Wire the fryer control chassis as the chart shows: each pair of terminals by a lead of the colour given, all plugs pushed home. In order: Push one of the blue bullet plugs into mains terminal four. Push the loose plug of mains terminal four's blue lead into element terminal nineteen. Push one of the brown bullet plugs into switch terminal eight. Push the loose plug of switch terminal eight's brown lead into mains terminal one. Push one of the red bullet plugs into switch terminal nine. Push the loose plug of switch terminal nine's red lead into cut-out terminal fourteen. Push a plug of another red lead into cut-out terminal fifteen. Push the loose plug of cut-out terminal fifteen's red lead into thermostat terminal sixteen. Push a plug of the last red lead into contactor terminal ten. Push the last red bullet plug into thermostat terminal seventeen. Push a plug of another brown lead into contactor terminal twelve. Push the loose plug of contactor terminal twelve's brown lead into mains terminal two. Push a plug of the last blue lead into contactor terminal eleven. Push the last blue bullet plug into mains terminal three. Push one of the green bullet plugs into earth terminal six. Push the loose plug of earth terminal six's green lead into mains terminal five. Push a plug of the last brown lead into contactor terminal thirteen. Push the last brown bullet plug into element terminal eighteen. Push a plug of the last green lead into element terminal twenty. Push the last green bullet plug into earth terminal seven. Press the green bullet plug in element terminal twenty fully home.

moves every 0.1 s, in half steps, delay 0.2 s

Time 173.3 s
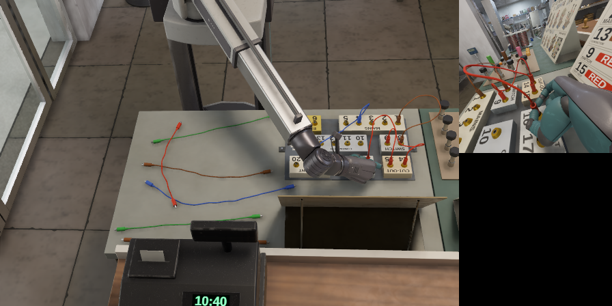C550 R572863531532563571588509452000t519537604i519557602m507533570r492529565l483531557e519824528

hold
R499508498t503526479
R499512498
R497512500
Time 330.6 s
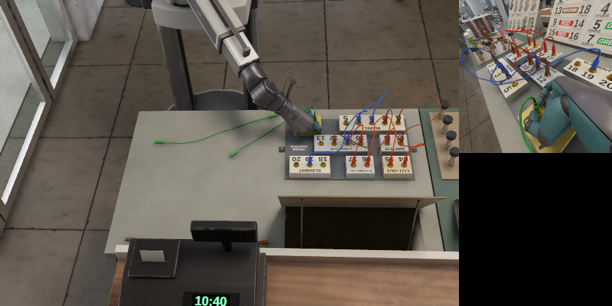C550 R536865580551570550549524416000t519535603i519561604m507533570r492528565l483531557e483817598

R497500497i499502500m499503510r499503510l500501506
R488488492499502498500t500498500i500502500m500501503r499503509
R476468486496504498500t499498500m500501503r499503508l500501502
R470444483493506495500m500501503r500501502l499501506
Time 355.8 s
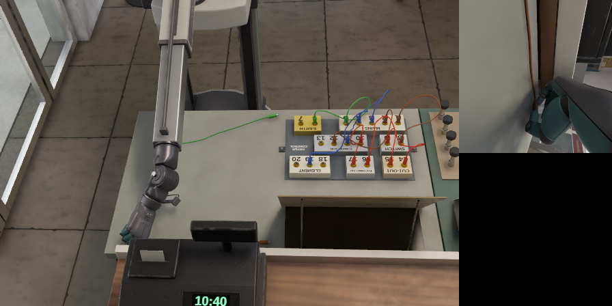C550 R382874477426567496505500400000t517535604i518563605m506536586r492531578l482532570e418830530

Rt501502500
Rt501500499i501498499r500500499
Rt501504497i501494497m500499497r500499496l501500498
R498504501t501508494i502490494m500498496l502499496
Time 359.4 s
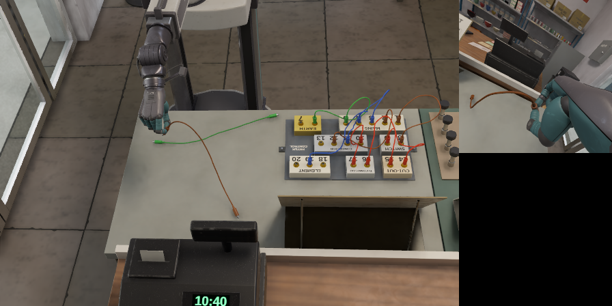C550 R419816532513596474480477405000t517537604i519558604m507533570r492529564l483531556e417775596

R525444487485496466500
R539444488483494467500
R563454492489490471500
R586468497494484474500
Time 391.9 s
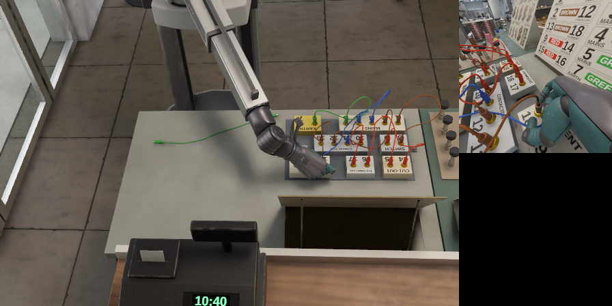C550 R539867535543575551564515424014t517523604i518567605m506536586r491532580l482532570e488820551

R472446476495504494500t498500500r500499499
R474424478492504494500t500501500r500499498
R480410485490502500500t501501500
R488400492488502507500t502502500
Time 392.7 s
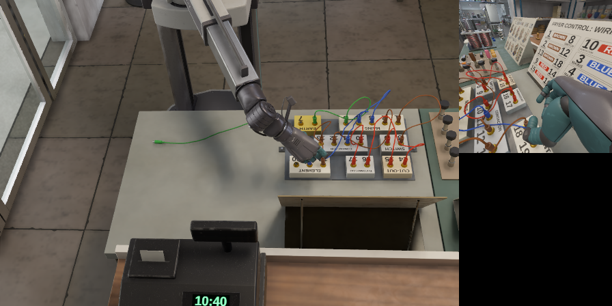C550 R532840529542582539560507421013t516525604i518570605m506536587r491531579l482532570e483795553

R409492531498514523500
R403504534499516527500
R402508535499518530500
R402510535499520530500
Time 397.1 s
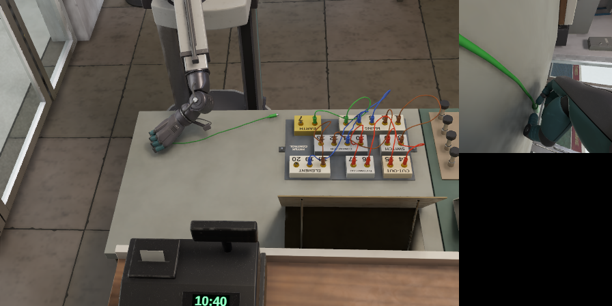C550 R397874576431564534456500410006t517530603i518565604m506537587r491531578l482532570e440827606

Rt501501501i500500501
R499504498t500504500i500496500
R499506498500500497500
R497508500499500496500t501504500
R497508500i501495499
R497508500500500497500t501502500
R497508500500500497500
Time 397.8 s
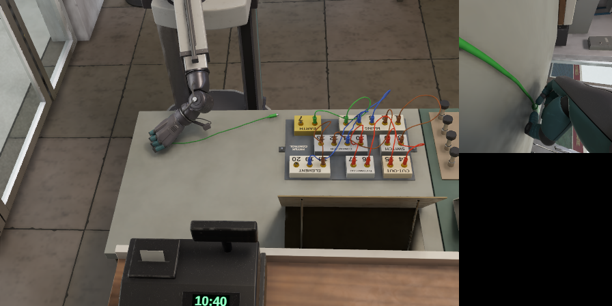C550 R397874576432565533456499410003t517533604i518565605m506537587r491531579l482532570e439826606

R498508501499500496500t500502500
Rt500502500
Rt500502500
Rt501502500
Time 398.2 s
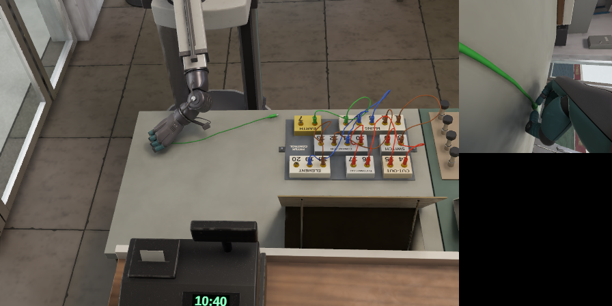C550 R397874576432566532456499410000t517535604i518564604m506537587r491531579l482532570e438826607

Rt501502500
hold
Rt500500499i500498499m500499499r500500499
R500508500503500497500t501504497i501493497m500498496r500499497l501500498
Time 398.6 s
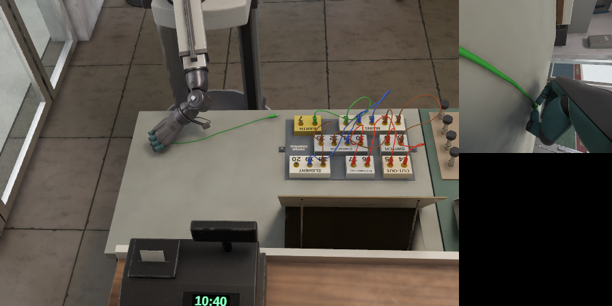C550 R397874576433567532456499410000t517537604i518564604m506537587r491531579l482532570e438826607

R500506500502500496500t501508495i502489495m500498496r500499496l502499496
Ri502489495m500498496r500499496
Rt501507497m500498496r500499496l502499496
Ri502490496m500498496r500499496l501499496
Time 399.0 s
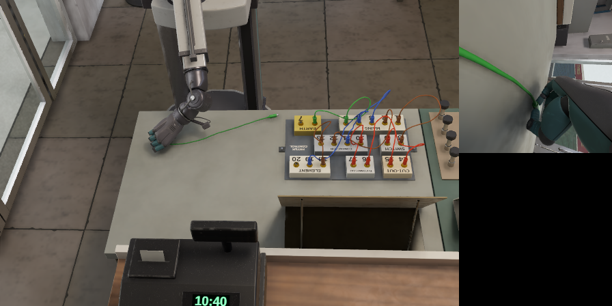C550 R397874576434568532456499410000t517538602i518563604m506535585r491531577l482532569e438825607

Rt501507496m500499496r500499496l501499496
Rt501508496i502490495m500499496r500499496l501499496
R497504500i502489495m500499496r500499496l501500497
R498500501m500499496r500499496
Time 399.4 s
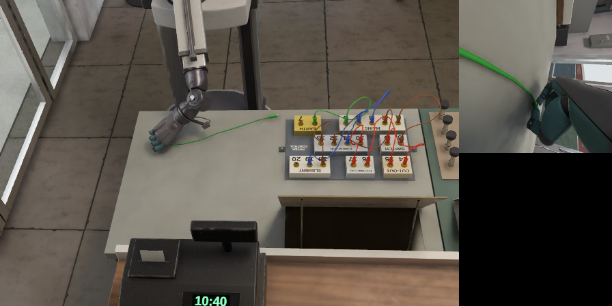C550 R397874576434568532456499410000t517539602i519561604m507533579r492529572l483530563e438825607

R500496500m500499496r500499496l500501498
R502492499t501507496i502491495m500500496r500499496
R503482497t501504498i501495497r500500496l500500498
R503478497t501503499i501496498m500500497l500501498
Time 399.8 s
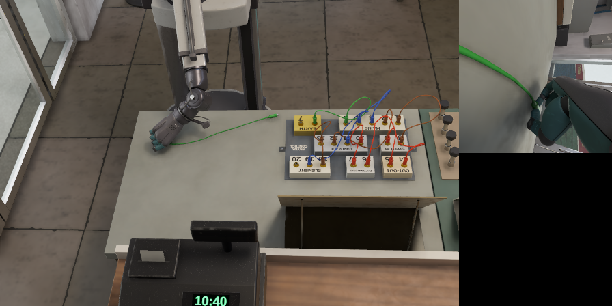C550 R397874576434568532456500410000t517539603i519560604m507532574r492528569l484530559e438824607

R502486499m500500498
Rr500501498
Rr500501498
hold
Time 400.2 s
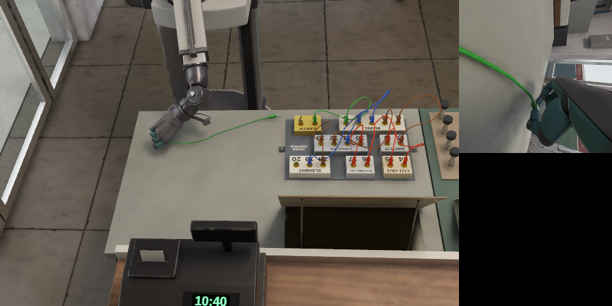C550 R398870576434568532456500410000t518538603i519561604m507532571r492528566l483531556e439821607

hold
hold
R502480493496500498500
R507456484493500495500
R510442465494502487500
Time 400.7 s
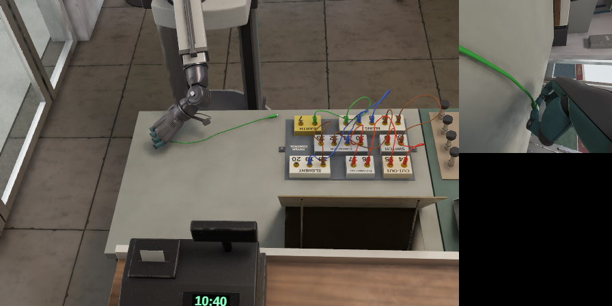C550 R398869575434568532456500410000t518538604i519561604m507532570r492529564l483531556e439821607

R512434449493504479500
R509426445493504472500
R506420451492504465500t500505498i500494497r500500498l501500501
R504422461492502462500i500495497
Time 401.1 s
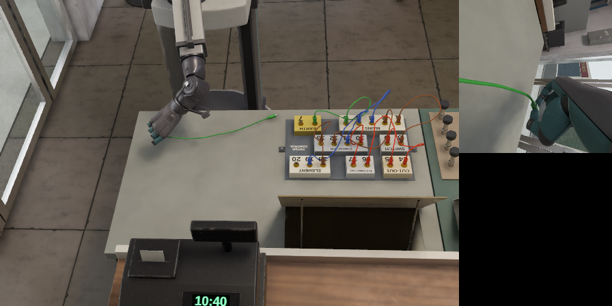C550 R401858569442575530454500411000t518538604i519561604m507532570r492529564l483531556e438809603

R503424466493500464500
R501428470492498465500t500506497i501494497
R501432473491494464500i502493496
R501434476489492465500t501508496i502492496
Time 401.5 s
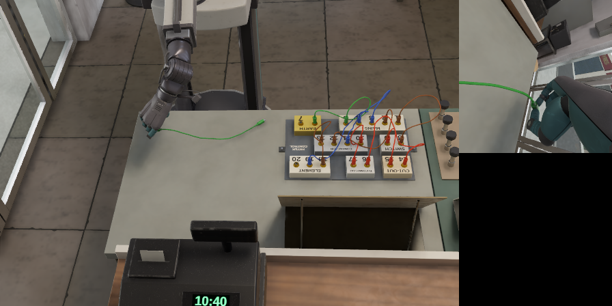C550 R403839559468591526454509412000t518538604i518561604m507532570r492529564l484532556e431789597

R502434477489490468500i502491494
R505434481488488466500t501510495i501490494
R504436483486486467500t501510494
R506436485484484469500i502490494
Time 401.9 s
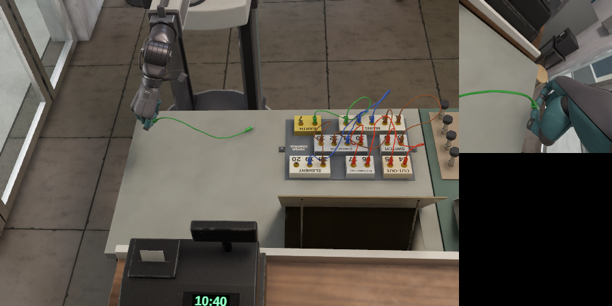C550 R405824553491598517463512408000t517539603i519560604m507532570r492529564l484532556e420774596

R506438485484482472500t502510494
R507440481484482472500
R514440476483480473500
R521442475481480474500
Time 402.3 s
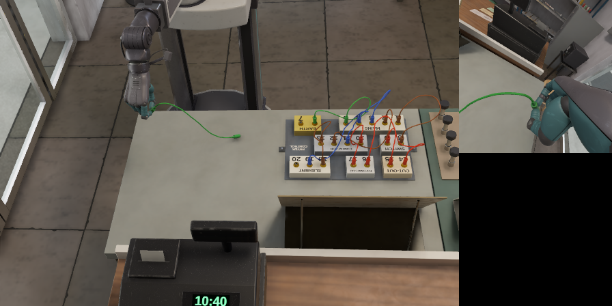C550 R407812550510599507476509403000t517539603i519560604m507532570r492529564l484532556e410763598

R531448477480478475500
R543458483481476477500
R554468489484476477500
R566482498486474477500
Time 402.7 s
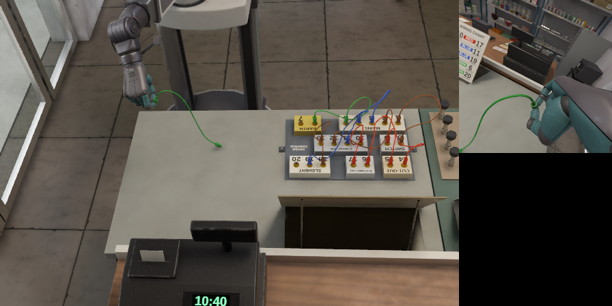C550 R414797544531595495495496400000t518539603i519560604m507532570r492529564l484532556e404757598

R575496503488472476500
R582508505490472475500
R586514504491474476500
R592524502496476483500
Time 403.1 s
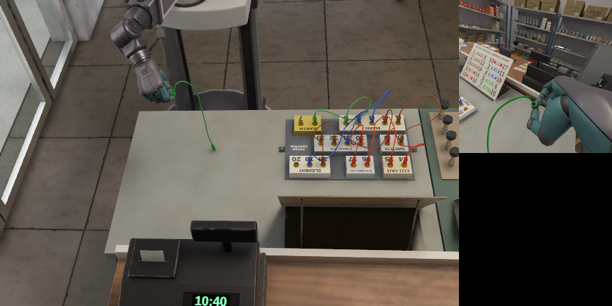C550 R430794544548588493514485402000t518539603i519560604m507532570r492529564l484532556e405759597

R597534498503478487500
R596540493508480494500
R595546489510480497500
R592552486512482498500
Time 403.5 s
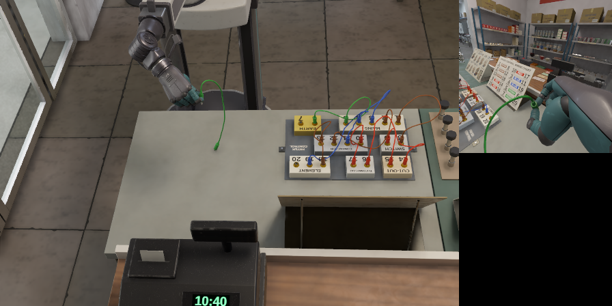C550 R451799544558581501529481406000t518539603i519560604m507532570r492529564l484532556e413766594

R591556484511484501500
R589560486511484501500
R585562487511484501500
R582564486513484500500
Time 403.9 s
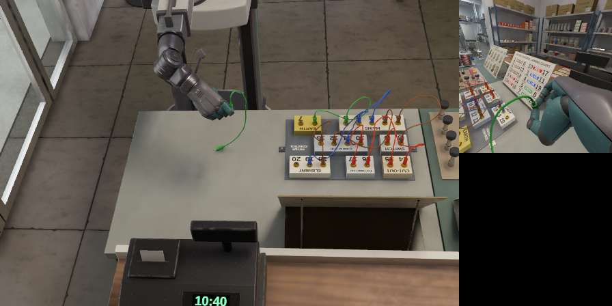C550 R472810542557581515541488410000t518539603i519560604m507532570r492529564l484532556e427774584

R582564486511486501500
R581566488511486501500
R579566489511486501500
R576566489510488502500
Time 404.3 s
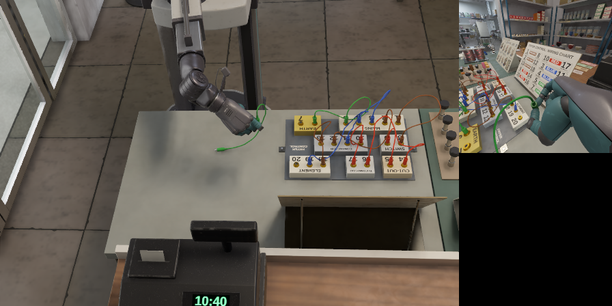C550 R490823539554579529552495415000t518539603i519560604m507532570r492529564l484532556e442784573

R574568488510488502500
R569574487510488502500
R561578489510490502500
R543580493511494501500
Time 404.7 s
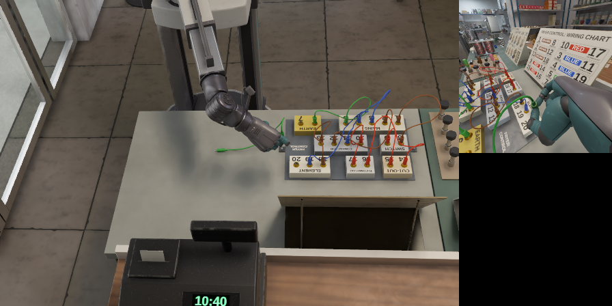C550 R508839537550577541560503420000t518539603i519560604m507532570r492529564l484532556e457796563

R527574495510496502500
R513560497507498502500
R503544497506500501500
R499522498t501508495i501491495
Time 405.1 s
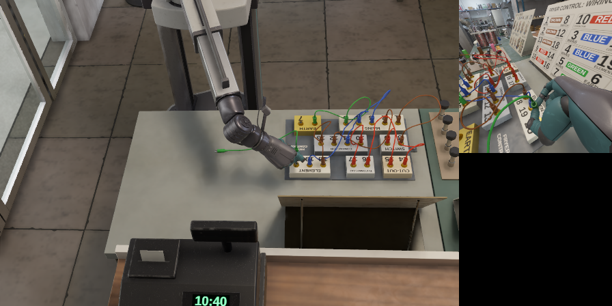C550 R517856536546574549564510424000t518539603i519560604m507532570r492529564l484532556e467810555

R497506500t501505497i500495497
Rt501504498i500496498
hold
R499498498
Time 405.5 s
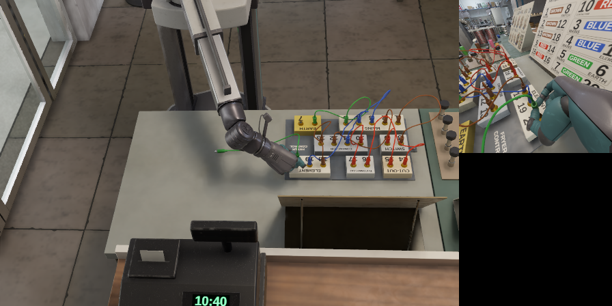C550 R517860536546573550564512424000t518539603i519560604m507532570r492529564l484532556e468816554

R499498498501500502500
R496502498503500500500t500505497i501494497
R492508496509500498500t500506497
R490510498510500497500
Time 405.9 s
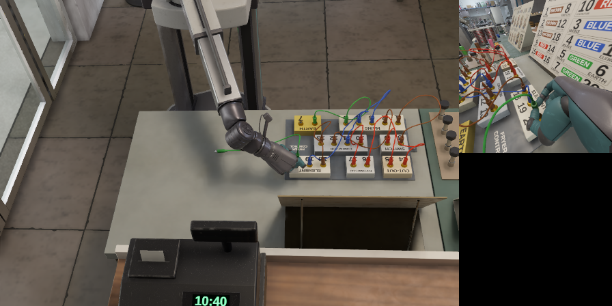C550 R517860536546573551564512424000t518539603i518561604m507532570r492529564l484532556e468816553

R493510498
R497510500
R500512500
R500510500
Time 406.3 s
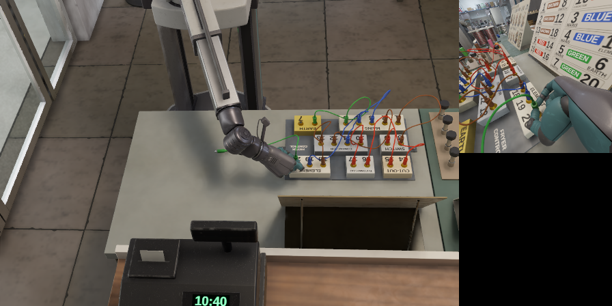C550 R516862536547570554564515425000t518539603i519561604m507532570r492529564l484532556e466818551

Ri501493496
Rt501508496i502492496
Rt501509495i502491495
Rt501511494i502490494
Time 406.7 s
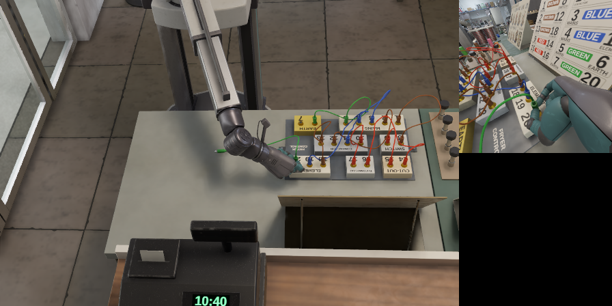C550 R516864536547570554564515425000t518539603i519560604m507532570r492529564l484532556e466820551

Rt501513493i502488493
R497506500t501514492
R496512498i502488493
R499512498
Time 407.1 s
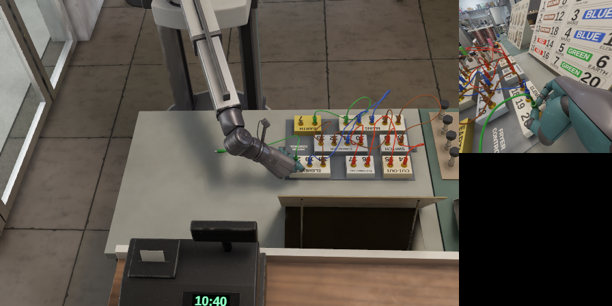C550 R516864536547570554564515425000t519539603i520560603m507532570r492529564l484532556e466820551

hold
hold
hold
Rt501510494i498491495r500500499
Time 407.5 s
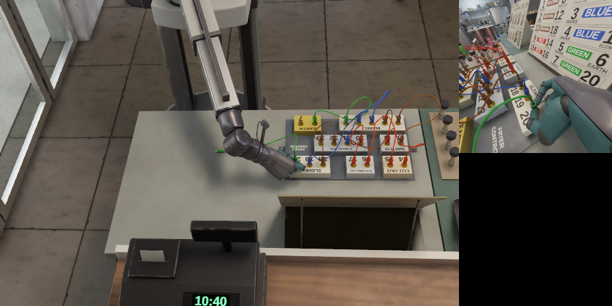C550 R515865536547570554564515425000t519539604i523559603m507532570r492529564l484532556e466821551

R502504499t500503499i499498499r500500499l500500501
R502500499t500499500i501500500r499500500l500500499
R501500502i502501500r499500500l501500500
R501500502t500499500i501501500r500500499l501500500
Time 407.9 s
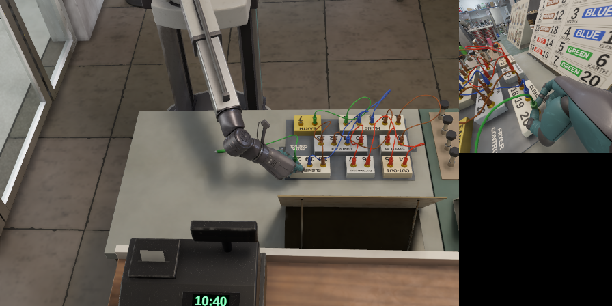C550 R516865536547570554564515425000t518538603i520559603m507532570r492529564l483532556e466821551

Rt500499500r501500500l500500501
Rt500495501i500503501m500500503r500500502l500500502
Rt499493500i498506501m500501508r500500504l499500505
Rt499494500i497505502m500502509r499501508l499500506
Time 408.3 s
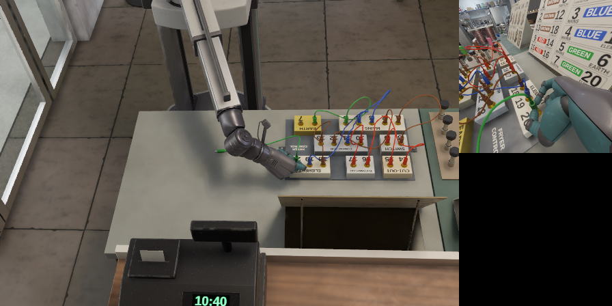C550 R516865536547570554564515425000t519536604i523561603m507532570r492529564l484532555e467820551

Rt499503500i496499501m500504513r499503511l499501513
R501494502i498496500
R505490503498500501500i499495499
R504492502t500503500i500495499
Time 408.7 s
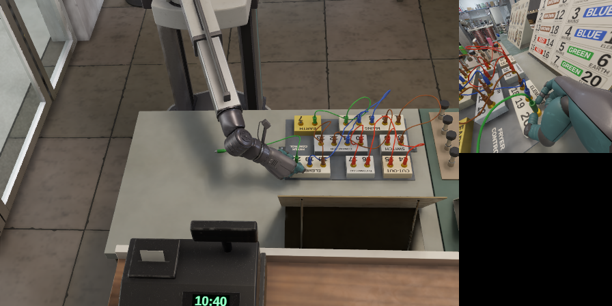C550 R516865536547570554564515425004t518531604i519565605m507534581r492530573l482531563e467820551

R500498500502500499500i500495499
Rt500497499i500499500
Rt501507495i502492495m500500498r500499498l501500499
Rt503517489i504484488m500498496r500499496l501499496
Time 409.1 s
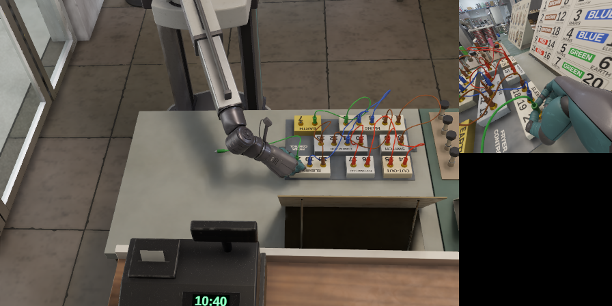C550 R517863536547570554564515425000t517535605i519560604m507536586r491532578l482532570e468819552

Rt504523485i505479483m500498496
Ri505481484m500498496r500499496l501499496
Rt503523484i505479483m500498496r500499496l501500496
Rm500499496r500499496
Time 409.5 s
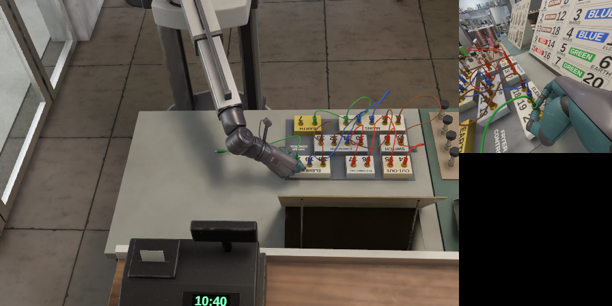C550 R517863536547570554564515425000t518537603i519558603m507534582r491531575l483531566e468819552

Rm500499496r500499496l501500496
R499504498i505478482m500499496r500499496l501500496
R496514498t503522483m500499496r500499496l501500496
R496522498m500499496r500499496l500500497
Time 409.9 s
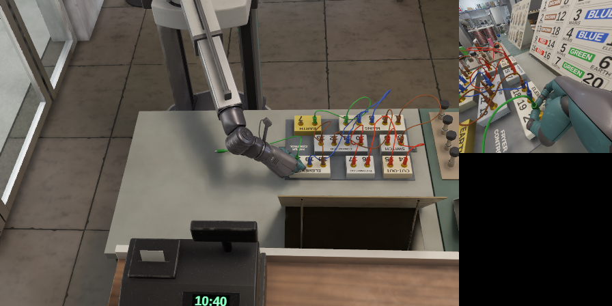C550 R517863536547570554564515425000t518538604i519558604m507533578r492529570l483531561e467819552

R497526500m500499496r500500496
R497526503
R497524503m500500498r500500497
hold
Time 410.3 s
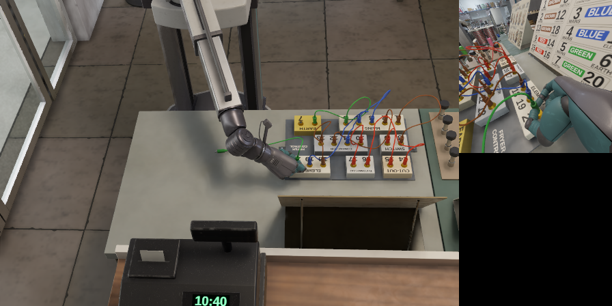C550 R517865536547570554564515425000t520537603i520557602m507531573r492529566l483531557e468821551

Rm500501498r500500497
hold
hold
hold
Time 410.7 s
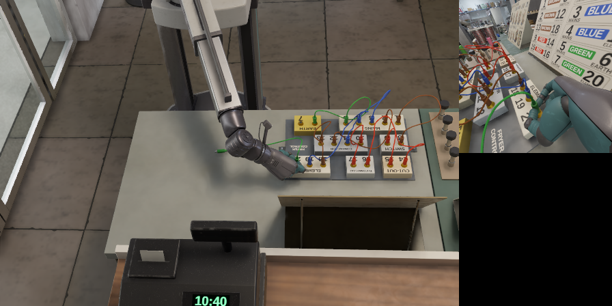C550 R517866536547570554564514425000t521537603i520557602m507532571r492528565l483531557e467822551

R497508503
R497502503
R497502503
hold
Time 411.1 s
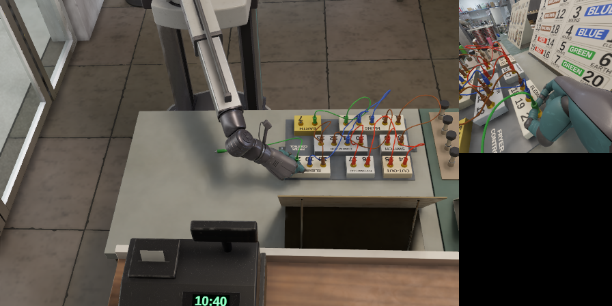C550 R517866536547570554564515425000t521537603i520557602m507532570r492528564l483531556e467822551

hold
Rt500513492i502488492r500500499
R497506503t501500500i500500499r500500501l501500500
Rt500499500i500501500r499500500l500500499
R498504501r500500499l499500500
